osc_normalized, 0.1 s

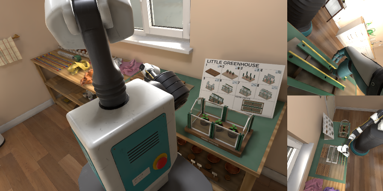R 510 -390 829, 30 2 -96, -15 99 -3, 25, tips 15 27 125, 24 67 126, 6 67 125, -10 40 66, -21 39 60. Base. Camera -309 119 1555, 68 -45 -58, -62 -78 -13

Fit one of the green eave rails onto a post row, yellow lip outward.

[0.017, 0.003, -0.056, 0.000, 0.000, 0.000, 0.48, 0.000, 0.000, 0.000, 0.000, 0.000, 0.000, 0.000, 0.000, 0.000, 0.000, 0.000, 0.000, 0.000, 0.000, 0.000, 0.000, 0.000, 0.000]
